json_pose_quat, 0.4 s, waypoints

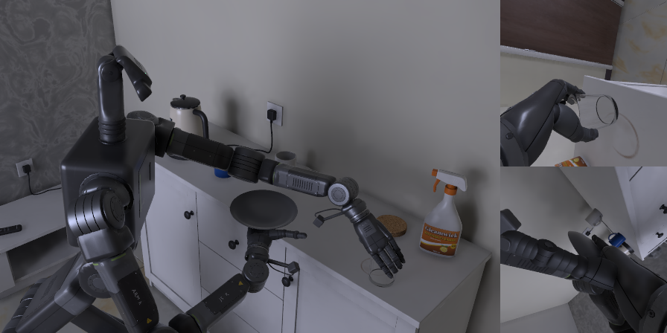R 414 75 185, 3 52 86, 14 85 -51, 96, tips 122 1 32, 34 147 92, 5 157 98, -23 148 93, -49 123 84. L 731 -33 66, 54 12 -84, -21 98 0, 72, tips 16 -5 125, 21 -95 127, 4 -90 125, -12 -91 122, -28 -92 108. Camera 392 -1131 951, -2 88 -48, 100 3 0
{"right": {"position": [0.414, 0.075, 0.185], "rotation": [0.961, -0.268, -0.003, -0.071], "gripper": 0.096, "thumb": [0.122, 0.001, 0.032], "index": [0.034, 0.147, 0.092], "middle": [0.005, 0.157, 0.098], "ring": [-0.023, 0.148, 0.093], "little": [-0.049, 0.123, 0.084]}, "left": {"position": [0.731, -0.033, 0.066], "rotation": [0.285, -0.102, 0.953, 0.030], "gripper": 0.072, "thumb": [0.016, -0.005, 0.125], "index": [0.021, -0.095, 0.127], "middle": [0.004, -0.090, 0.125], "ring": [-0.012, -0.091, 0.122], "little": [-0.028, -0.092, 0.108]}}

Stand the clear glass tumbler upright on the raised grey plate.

{"right": {"position": [0.420, 0.081, 0.185], "rotation": [0.960, -0.268, 0.004, -0.081], "index": [0.035, 0.146, 0.093], "middle": [0.006, 0.157, 0.098], "ring": [-0.023, 0.148, 0.094], "little": [-0.049, 0.123, 0.083]}, "left": {"position": [0.705, -0.013, 0.119], "rotation": [0.288, -0.107, 0.951, 0.030], "gripper": 0.056, "thumb": [0.016, -0.026, 0.123], "index": [0.021, -0.091, 0.128], "middle": [0.004, -0.081, 0.125], "ring": [-0.012, -0.090, 0.122], "little": [-0.028, -0.092, 0.109]}}
